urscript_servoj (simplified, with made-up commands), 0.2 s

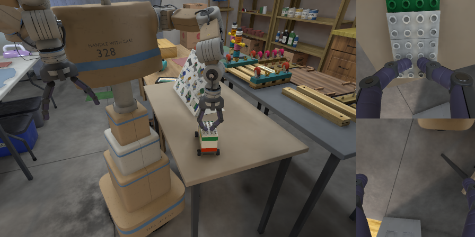R joints -42 144 58 126 -67 29 85, 319 -261 306, 0 0 -100, 0 100 0, 126, tips 0 -74 146, 0 74 147. L joints 95 8 -115 61 -70 16 21, 475 175 131, -1 -1 -100, 56 83 -2, 6, tips 0 10 145, 0 -13 147. Torso joints 531. Base. Camera 953 -291 604, -70 46 -54, 57 82 -3
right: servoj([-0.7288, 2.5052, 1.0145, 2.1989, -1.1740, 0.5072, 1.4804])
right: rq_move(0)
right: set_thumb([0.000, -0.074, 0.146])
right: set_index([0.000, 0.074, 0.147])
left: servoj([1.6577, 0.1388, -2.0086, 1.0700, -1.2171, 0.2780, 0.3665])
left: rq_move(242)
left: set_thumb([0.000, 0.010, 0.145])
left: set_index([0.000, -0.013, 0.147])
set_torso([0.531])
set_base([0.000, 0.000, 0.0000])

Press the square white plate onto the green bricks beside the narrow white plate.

right: servoj([-0.7280, 2.5050, 1.0150, 2.2003, -1.1741, 0.5074, 1.4814])
left: servoj([1.6598, 0.1395, -2.0079, 1.0724, -1.2204, 0.2785, 0.3671])
left: rq_move(255)
left: set_thumb([0.000, 0.012, 0.145])
left: set_index([0.000, -0.011, 0.145])
set_base([0.000, 0.000, 0.0001])
